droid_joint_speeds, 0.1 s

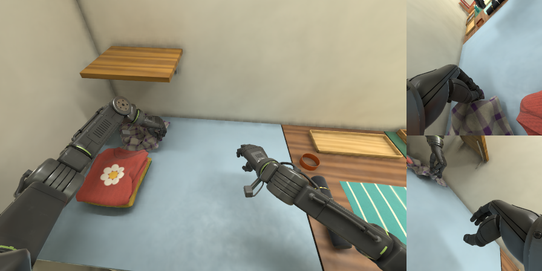R joints 27 43 -51 124 7 -54 48, 504 -89 112, 39 16 -91, 84 35 42, 30, tips 13 18 105, 18 61 106, 3 61 106, -10 61 102, -23 63 91. L joints 52 31 -39 54 85 -70 -70, 631 232 64, 9 -6 -99, -33 94 -9, 0, tips 11 -35 104, 18 -33 102, 5 -44 107, -8 -36 47, -18 -35 42. Torso joints 735. Base. Camera 134 8 607, 69 6 -72, 9 -100 0

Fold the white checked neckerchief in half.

[0.00, 0.00, 0.00, 0.00, 0.00, 0.00, 0.00, 0.62, 0.000, 0.000, 0.000, 0.000, 0.000, 0.000, 0.000, 0.000, 0.000, 0.000, 0.000, 0.000, 0.000, 0.000, 0.000, 0.03, -0.06, -0.11, 0.04, 0.03, 0.11, 0.14, 1.00, 0.000, 0.000, 0.000, 0.000, 0.000, 0.000, 0.000, 0.000, 0.000, 0.000, 0.000, 0.000, 0.000, 0.000, 0.000, 0.000, 0.000, 0.000, 0.00]
